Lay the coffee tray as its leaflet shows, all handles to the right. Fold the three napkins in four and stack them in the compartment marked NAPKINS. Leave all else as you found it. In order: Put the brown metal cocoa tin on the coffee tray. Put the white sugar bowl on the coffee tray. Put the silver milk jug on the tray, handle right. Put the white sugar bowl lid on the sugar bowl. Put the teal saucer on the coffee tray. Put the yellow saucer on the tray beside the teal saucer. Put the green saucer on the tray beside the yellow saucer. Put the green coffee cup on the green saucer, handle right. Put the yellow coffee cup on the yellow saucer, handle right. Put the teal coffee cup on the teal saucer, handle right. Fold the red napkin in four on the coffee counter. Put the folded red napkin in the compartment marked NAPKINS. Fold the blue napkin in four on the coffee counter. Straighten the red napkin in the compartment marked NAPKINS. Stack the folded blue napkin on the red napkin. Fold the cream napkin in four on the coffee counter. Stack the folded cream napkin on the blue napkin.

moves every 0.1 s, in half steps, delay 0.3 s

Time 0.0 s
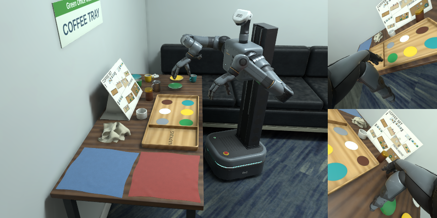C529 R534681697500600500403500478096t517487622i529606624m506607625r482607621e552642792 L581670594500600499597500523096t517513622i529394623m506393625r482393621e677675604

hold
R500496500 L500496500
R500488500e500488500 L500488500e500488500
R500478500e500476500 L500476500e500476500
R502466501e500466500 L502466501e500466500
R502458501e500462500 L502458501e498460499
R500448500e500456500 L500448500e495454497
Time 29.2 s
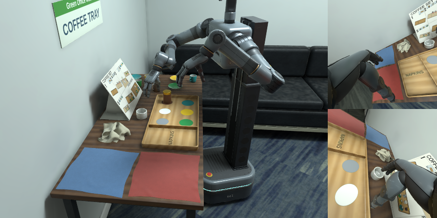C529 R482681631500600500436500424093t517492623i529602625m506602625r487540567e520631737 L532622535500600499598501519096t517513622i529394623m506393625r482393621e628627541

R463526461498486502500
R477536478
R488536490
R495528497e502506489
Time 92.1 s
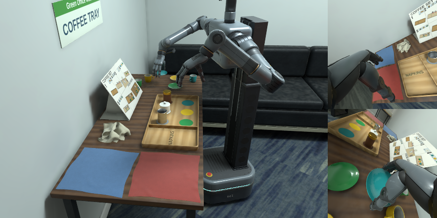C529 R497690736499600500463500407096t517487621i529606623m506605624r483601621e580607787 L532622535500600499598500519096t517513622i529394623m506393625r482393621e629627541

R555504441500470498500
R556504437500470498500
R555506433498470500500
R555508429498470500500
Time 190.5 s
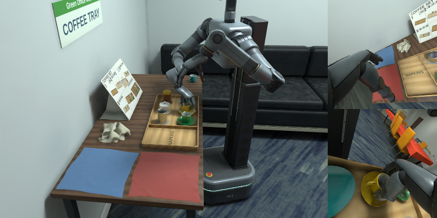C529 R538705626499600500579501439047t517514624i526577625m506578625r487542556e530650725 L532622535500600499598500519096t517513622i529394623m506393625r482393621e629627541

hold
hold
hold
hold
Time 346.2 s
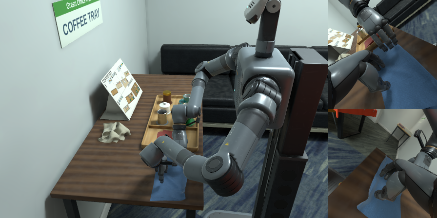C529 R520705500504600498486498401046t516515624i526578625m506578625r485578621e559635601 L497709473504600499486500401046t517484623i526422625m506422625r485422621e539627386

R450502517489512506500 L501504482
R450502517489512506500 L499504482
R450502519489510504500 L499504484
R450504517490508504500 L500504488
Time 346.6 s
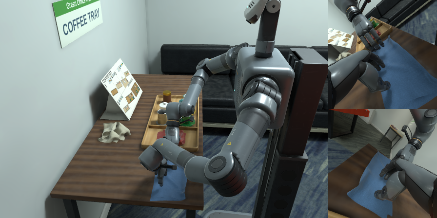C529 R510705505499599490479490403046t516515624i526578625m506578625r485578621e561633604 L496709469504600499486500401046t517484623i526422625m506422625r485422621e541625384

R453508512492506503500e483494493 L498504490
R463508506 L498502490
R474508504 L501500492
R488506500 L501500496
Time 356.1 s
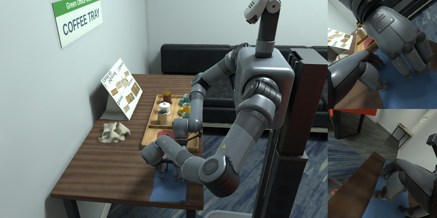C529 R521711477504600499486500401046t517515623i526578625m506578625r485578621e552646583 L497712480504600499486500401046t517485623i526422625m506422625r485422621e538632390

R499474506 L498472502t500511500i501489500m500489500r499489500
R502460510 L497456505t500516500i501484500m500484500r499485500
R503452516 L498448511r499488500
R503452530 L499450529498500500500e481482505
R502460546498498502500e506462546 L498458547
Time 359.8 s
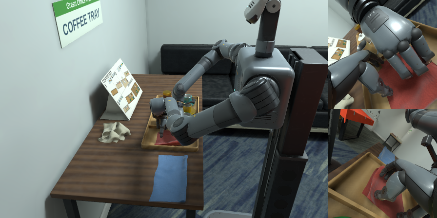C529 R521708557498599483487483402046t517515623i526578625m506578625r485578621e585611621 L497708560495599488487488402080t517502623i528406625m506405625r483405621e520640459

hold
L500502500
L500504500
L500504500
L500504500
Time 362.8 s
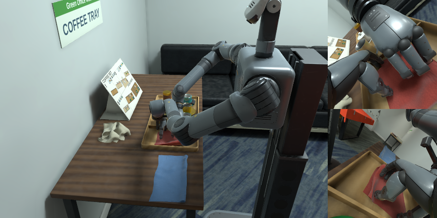C529 R521710557498599483487483402046t517516623i526578625m506578625r485578621e584613621 L497711561495599489487489402080t517502623i528405625m506405625r483405621e521640460

R506502501
R506502501
R506502501
R506502501
R506502499t501499501
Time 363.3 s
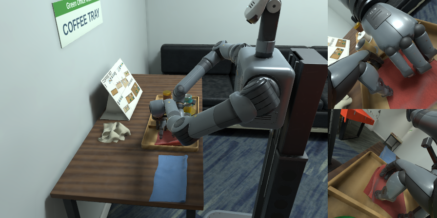C529 R522710557498599483487483402046t516516623i526578625m506578625r485578621e585613621 L497711561495599489487489402080t517502623i528405624m506405625r483405621e521640460

R506502499
R506502501
R507502503 Lm500496499
R507502503t501499500
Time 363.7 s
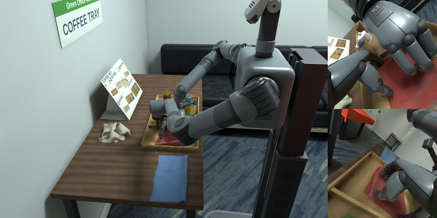C529 R523710557497599483487483402046t516516624i526578625m506578625r485578621e586612621 L497711561495599489487489402080t517502623i528405624m506405625r483405621e521640460

R506502501
R506502501 Li500500501m500495500
R506502501
hold
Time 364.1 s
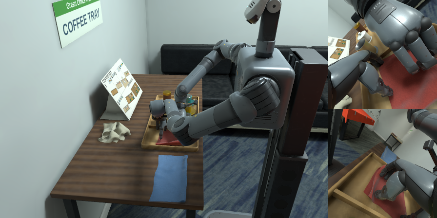C529 R524709557497599483487483402046t516516624i526578625m506578625r485578621e587612621 L497711561495599489487489402080t517502623i528405624m506405624r483405621e521641460

hold
Rt502499500
Rt502499499
L500496500502500500500
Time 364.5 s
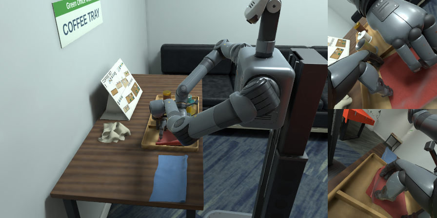C529 R525709557497599483487483402046t516516624i526578625m506578625r485578621e587611621 L497711560495599489487489402080t517502623i528405625m506405625r483405621e521640460

L502488498508500497500
L504480497513500496500m500497500
L505476493515500495500m500501500
Rt500498501 L505476491515500495500m500503500
L505478493515500495500m500503500
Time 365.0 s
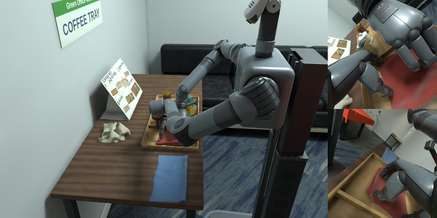C529 R525710557498599483487483402046t518516623i526578625m506578625r485578621e587611621 L497709560496600492487492401081t517502623i528405625m506402625r483405621e521641458

Rt499499501 L504486497510500496500m500502500
L500494500504500497500
hold
Rt499499500
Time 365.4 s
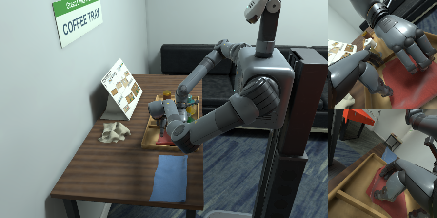C529 R525710557498599483487483402046t518515623i526578625m506578625r485578621e587611621 L498704559500600504487504401081t517502623i528405625m506404624r483405621e521643451

hold
Lt505497501i500497499
Lt533479500i502484495m500492500r500496500
Lt554452487i503470487m500475497r499485498
Lt550429468i504464479m500460490r497465488
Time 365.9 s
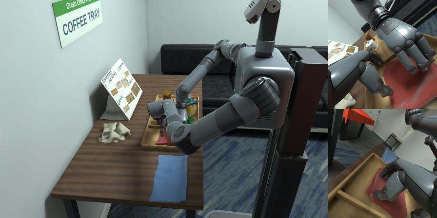C529 R526710557498599483487483402046t517515624i526578625m506578625r485578621e587611621 L498703559501600506487506401080t517502623i528405625m506404624r483405621e521643450

Lt515421455i504468477m500455479r496460480
Lt485438462i502482485m500472484r497472483
Lt479466479i501493493m500485488r498486488
Rt499499499 Lt490491495i500503503m500497497
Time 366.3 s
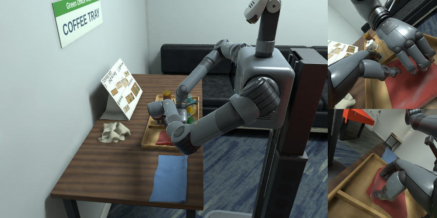C529 R525710557498599483487483402046t517515624i526578625m506578625r485578621e587611621 L498704559501600506487506401064t572458612i531376613m506379622r481387618e521643450

Lt497506506i497522518m500518513r501505504
Lt495520512i494551527m500571518r505548521
Rt499499500 Lt485533512i493573520m500599486r508589502
Lt472542504i493568505m500579457r507588463
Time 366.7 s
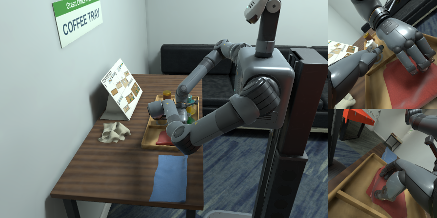C529 R525710557498599483487483402046t517515624i526578625m506578625r485578621e587611621 L498703559501600506487506401026t561398575i533361601m506350604r478358600e521643450

Lt471537496m500535455r504551452
Lt478525494
Lt490511495i500504499m500501492r500502491
Rt500500501 Lt490505495r500501494
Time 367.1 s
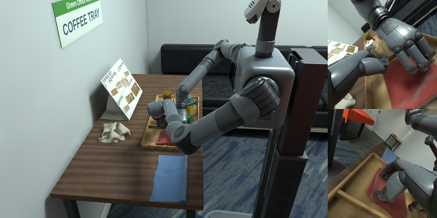C529 R525710557498599483487483402046t516515623i526578625m506578625r485578621e587611621 L498704559501600506487506401000t546430588i525434628m506449598r486446602e521643450

L500500502t490505495r500500495
L503500506502500500500t490505496i501494502
L504502510504500499500t490503494i501491503
L504502510504500499500t490504496
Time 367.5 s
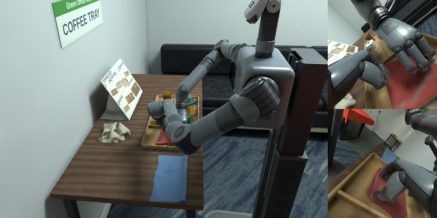C529 R525710557498599483487483402046t516515623i526578625m506578625r485578621e587611621 L498704559501600506487506401000t535452586i523461621m506456575r487460570e521643450

L504502510504500499500t491504495i501489505
L504502510504500499500i500495502
L504502510504500499500t498500498
L504500510504500499500i500499501
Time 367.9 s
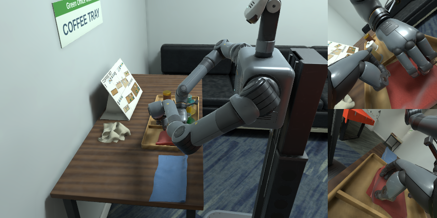C529 R525710557498599483487483402046t517516624i526578625m506578625r485578621e587611621 L499704561501600508487508401000t530456584i523457622m506456575r487460567e521644451

L504500510504500499500
L506500509504500501500
L506502509504500501500t499499500i500501500
L504502510504500499500
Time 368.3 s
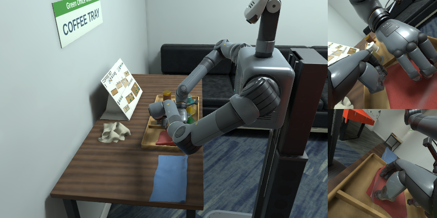C529 R525710557498599483487483402046t517516624i526578625m506578625r485578621e587611621 L500704563502599511487511401000t525457581i524452624m506456575r487460567e522644452

L504502510504500499500
L504502510504500499500
Rt500499499 L504502510504500499500
L504500510504500499500
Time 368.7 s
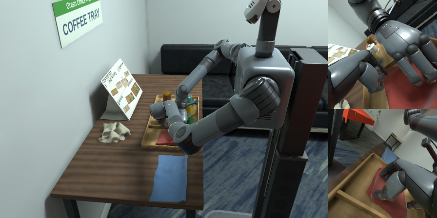C529 R525710557498599483487483402046t517516624i526578625m506578625r485578621e587611621 L501704566501599514487514402000t524456581i524452624m506456575r487460567e523645453

L504500510504500499500
L504502511504500499500
L504502511504500499500
L504502510504500499500
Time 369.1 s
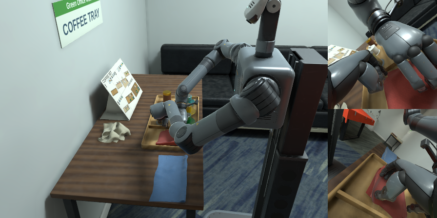C529 R525710557498599483487483402046t517515623i526578625m506578625r485578621e587611621 L501705568502599517487517402000t523456581i524452624m506456575r487460567e524646454

Rt500500501 L503502508504500499500
L505504507
L503506508504500499500
L503506508
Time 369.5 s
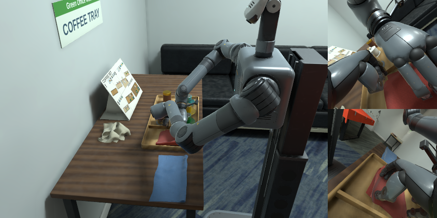C529 R525710557498599483487483402046t517515623i526578625m506578625r485578621e587611621 L502705570502598520487520403000t523456581i524452624m506456575r487460567e524646456

L503506508502500500500
L503508508502500500500
Rt501500500 L503508508504500499500
L503508508
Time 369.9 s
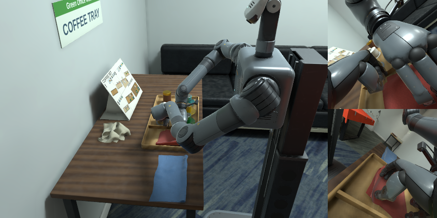C529 R525710557498599483487483402046t517515624i526578625m506578625r485578621e587611621 L503706572503598522487522403000t523456581i524452624m506456575r487460567e525647457

L501510504
L500510500
L500512498
Rt500499500 L500512500
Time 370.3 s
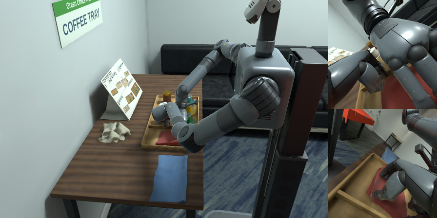C529 R525710557498599483487483402046t517516624i526578625m506578625r485578621e587611621 L504708574503597524487524404000t523456581i524452624m506456575r487460567e526648458

hold
hold
hold
hold
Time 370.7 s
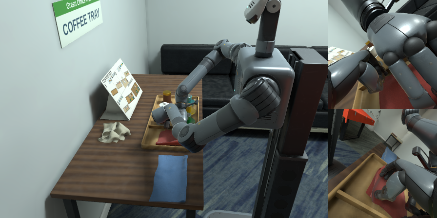C529 R525710557498599483487483402046t517515624i526578625m506578625r485578621e587611621 L504710574503597524487524404000t523456581i523453624m506456575r487460567e527648459

R500502500
L500498502
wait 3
Rt499500500 L498502498
L497506494
L495508493
L495508493
hold
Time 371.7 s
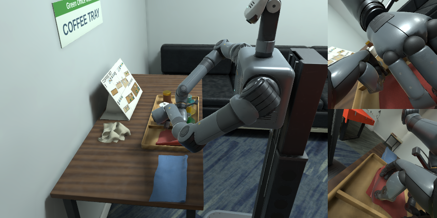C529 R525710557498599483487483402046t517515624i526578625m506578625r485578621e587611621 L504710574503597524487524404000t523456581i523453624m506456575r487460567e527648459

hold
hold
hold
hold
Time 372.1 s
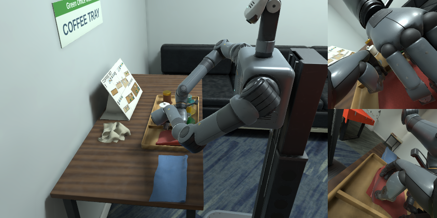C529 R525710557498599483487483402046t516516624i526578625m506578625r485578621e587611621 L503712573503597524487524404000t523456581i524452624m506456575r487460567e527648459

L498500498
Rt500499500
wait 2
L500502500
L500506500
Rt501500500 L500506500
L500506500
L500506500
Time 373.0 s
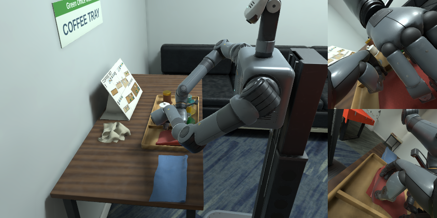C529 R525710557498599483487483402046t517515624i526578625m506578625r485578621e587611621 L503712572503597524487524404000t523456581i524452624m506456575r487460567e527648458

L500508500
hold
hold
L500506498500500500500
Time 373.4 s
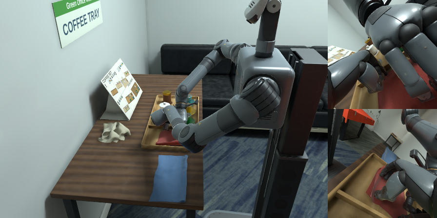C529 R525710557498599483487483402046t517516624i526578625m506578625r485578621e587611621 L503713573503597524487524404000t523456581i523453624m506456575r487460567e527648459

hold
hold
hold
Rt500499500 Li500501500
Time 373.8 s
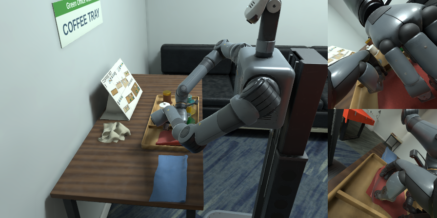C529 R525710557498599483487483402046t517516623i526578625m506578625r485578621e587611621 L503713573503597525487525404000t523456581i523453624m506456575r487460567e528648459

hold
L500508500
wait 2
R500502500
R502502500
R504502499
R506502499
R506502501
R506502501t500500501
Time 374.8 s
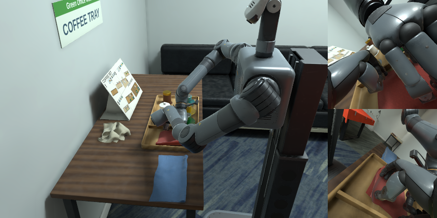C529 R526710557497599483487483402046t517515623i526578625m506578625r485578621e587611621 L503713573503597525487525404000t523456581i523453624m506456575r487460567e528649459

R504500499
R504502499
R506502499t501500500
R506502499t502500500
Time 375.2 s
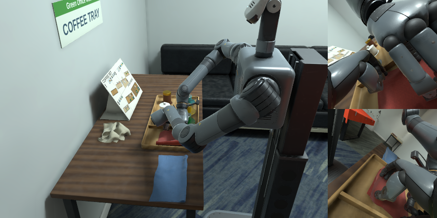C529 R527710557497599483487483402046t516515624i526578625m506578625r485578621e588611621 L503713573503597525487525404000t523456581i523453624m506456575r487460567e528649459

R506502499
R506502501
R504502501t502500499
R504500499
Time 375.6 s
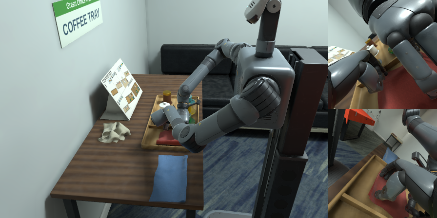C529 R528710557497599483487483402046t516515624i526578625m506578625r485578621e589610622 L503713573503597525487525404000t523456581i523453624m506456575r487460567e528649459

R504500499
hold
Rt499500500 L500506498
hold
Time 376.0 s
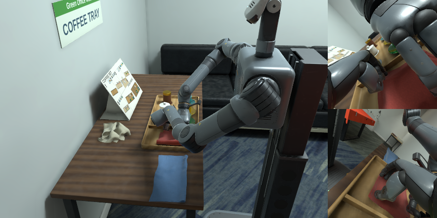C529 R529709557498599483487483402046t517516623i526578625m506578625r485578621e589610622 L503713573503597525487525404000t523456581i523453624m506456575r487460567e528649459

L500508498
R498498500 L500502498
R498492500 L499490496
R498484500 L498474498
R500476500 L498458498
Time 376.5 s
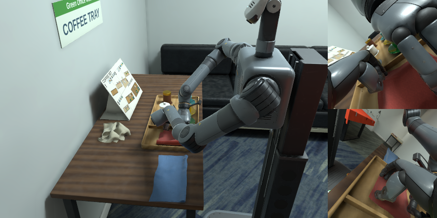C529 R530709557498599483487483402046t517516623i526578625m506578625r485578621e590610622 L503713573503597525487525404000t523456581i523453624m506456575r487460567e528649459

R502472500 L497450494498500500500
R502470498 L498450488
R501468494 L496456478498500500500
R498468488 L496466466494500499500
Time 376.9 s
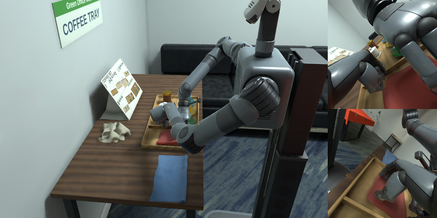C529 R529705557498599483487483402046t517516623i526578625m506578625r485578621e590607622 L502706572503597524487524404000t523456581i523453624m506456575r487460567e526648457

R499474480502500498500 L496478456490500500500
R497480472506500497500 L495488450490500500500
R499484468508500497500 L497494448492500499500
R498488466508500497500 L497496448491500497500
